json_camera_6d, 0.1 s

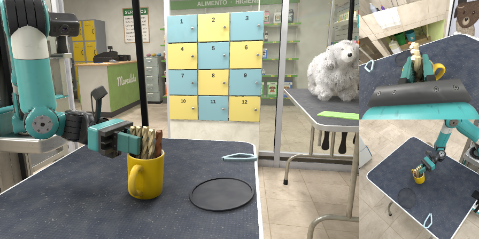R -88 51 613, 88 19 -44, -47 21 -86, 19. Camera 308, -2 -97 -23
{"arm": {"position": [-0.088, 0.051, 0.613], "rotation": [0.071, -0.958, -0.277, -0.472, 0.212, -0.856], "gripper": 0.019}}

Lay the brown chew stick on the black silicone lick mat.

{"arm": {"position": [-0.088, 0.051, 0.614], "rotation": [0.070, -0.958, -0.277, -0.470, 0.213, -0.856], "gripper": 0.018}}
